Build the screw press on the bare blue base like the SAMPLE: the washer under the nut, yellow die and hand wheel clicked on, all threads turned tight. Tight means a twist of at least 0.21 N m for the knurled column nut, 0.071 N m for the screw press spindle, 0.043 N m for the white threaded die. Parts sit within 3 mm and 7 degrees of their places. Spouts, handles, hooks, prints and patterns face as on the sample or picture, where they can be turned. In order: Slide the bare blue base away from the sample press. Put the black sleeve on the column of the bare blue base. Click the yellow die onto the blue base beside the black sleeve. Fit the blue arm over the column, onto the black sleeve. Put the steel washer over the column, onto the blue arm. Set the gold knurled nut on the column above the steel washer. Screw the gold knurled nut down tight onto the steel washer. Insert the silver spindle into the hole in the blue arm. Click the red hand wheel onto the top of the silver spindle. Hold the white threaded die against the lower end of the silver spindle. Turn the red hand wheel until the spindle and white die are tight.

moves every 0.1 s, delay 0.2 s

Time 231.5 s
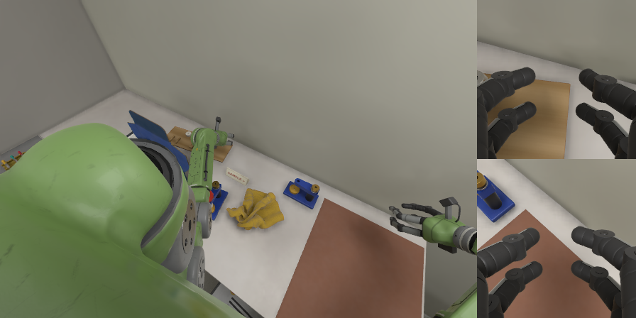C552 R629648307485571569598500522028t518478647i518522646m482522647r482478647e574614223 L477672419515568572598499480039t518528646i518472646m482472646r482528646e470631297 E539551

L468495528499473501500
L471496525500476501500
L478496518500482501500
L486497511500489501500
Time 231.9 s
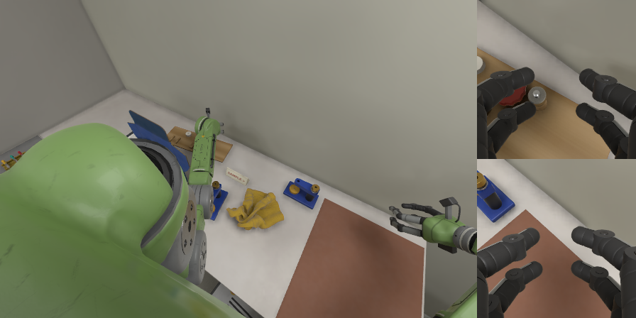C552 R629648307485571569598500522028t518478647i518522646m482522647r482478647e574614223 L462671431487569572598499518040t518528646i518472646m482472646r482528646e470627309 E539551

L494498504500494501500
L498498500
L500498499500500500500
hold
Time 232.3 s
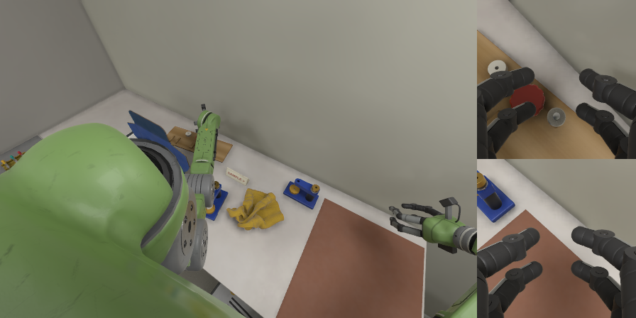C552 R629648307485571569598500522028t518478647i518522646m482522647r482478647e574614223 L458670434479569570596500529040t518528646i518472646m482472646r482528646e471625313 E539551

hold
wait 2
R499500499 L501499498
L502499498
hold
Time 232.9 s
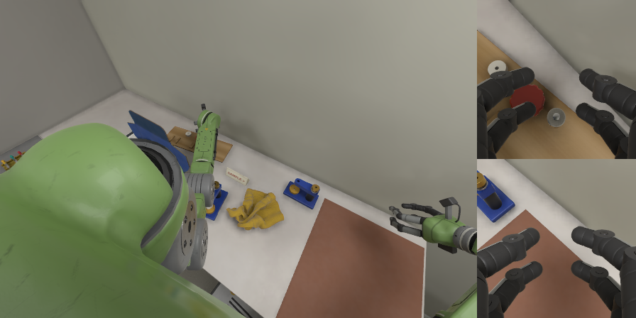C552 R629648307485571569598500522028t518478647i518522646m482522647r482478647e574614223 L458670434479569570596500529040t518528646i518472646m482472646r482528646e471625313 E539551

hold
hold
L500507498
L500515498t500498500i500502500m500502500r500498500
L500519498t500495500i500504500m500504500r500496500
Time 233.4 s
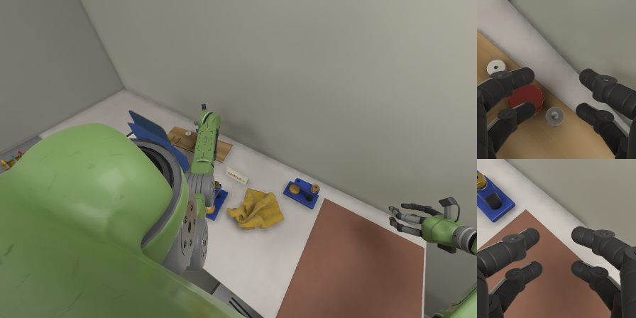C552 R629648307485571569598500522028t518478647i518522646m482522647r482478647e574614223 L459670434479569570596500529040t518528646i518472646m482472646r482528646e471625313 E539551

L500517499i500504500
L500516499t500498500
L500513499t500495498i500508498m500508498r500492498
L500507498t500499500i500501500m500501500r500499500
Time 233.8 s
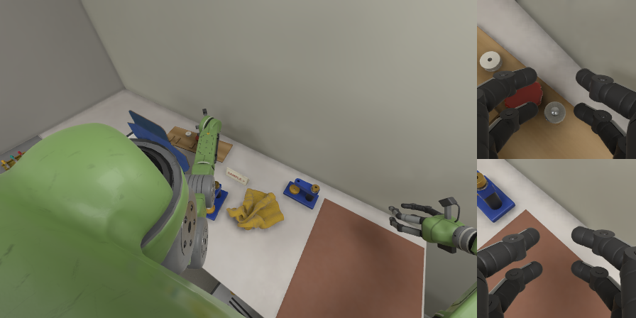C552 R629648307485571569598500522028t518478647i518522646m482522647r482478647e574614223 L459678434479569570596500529032t518523646i518475646m482475646r482525646e471627314 E539551

Lt500496499i500505499m500505499r500495499
Lt500502501i500497501m500497501r500503501
Lt500499501i500501501m500500501r500500501
Li500501500m500501500r500500501
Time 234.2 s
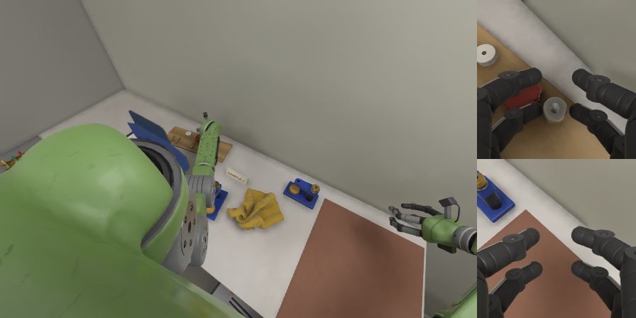C552 R629648307485571569598500522028t518478647i518522646m482522647r482478647e574614223 L459681434479569570596500529025t518520646i518480646m482479645r482520645e471627314 E539551

Lt500495498i500507498m500507498r500493498
Lt500499500i500500501m500499500r500500501
Lt500497499i500504499m500503499r500496499
Lt500495499i500507498m500508498r500492498
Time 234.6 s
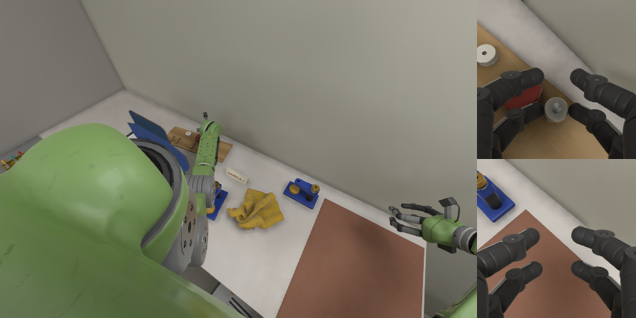C552 R629648307485571569598500522028t518478647i518522646m482522647r482478647e574614223 L459681434479569570596500529020t518518645i518482645m482481645r482519646e471627314 E539551

Lm500508498
Lt500494498i500508497m500510497r500490496
Li500506498m500510497r500490496
Lt500497499r500490496
